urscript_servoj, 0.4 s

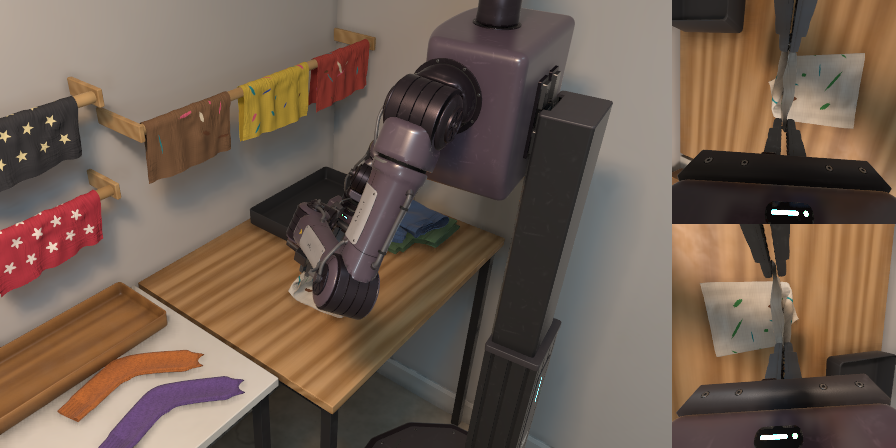R joints 27 37 -71 99 -33 -48 15, 403 -54 904, 32 21 -92, 95 -2 32, 2. L joints 6 30 -46 99 -32 -53 -10, 403 58 902, 31 -22 -92, -95 2 -32, 7. Torso joints 943. Base. Camera -287 1061 1822, 44 -72 -54, -84 -53 3
servoj([0.4673, 0.6519, -1.2443, 1.7326, -0.5711, -0.8340, 0.2685]) # right
rq_move(251) # right
servoj([0.1083, 0.5258, -0.8052, 1.7312, -0.5510, -0.9300, -0.1671]) # left
rq_move(240) # left
set_torso([0.943])
set_base([0.000, 0.000, 0.0000])

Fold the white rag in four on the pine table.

servoj([0.4409, 0.6918, -1.4625, 1.7434, -0.1297, -0.8300, 0.0425]) # right
rq_move(255) # right
servoj([0.0830, 0.6191, -1.0412, 1.7448, -0.1129, -0.8362, -0.3429]) # left
rq_move(243) # left
set_base([0.000, 0.000, 0.0006])
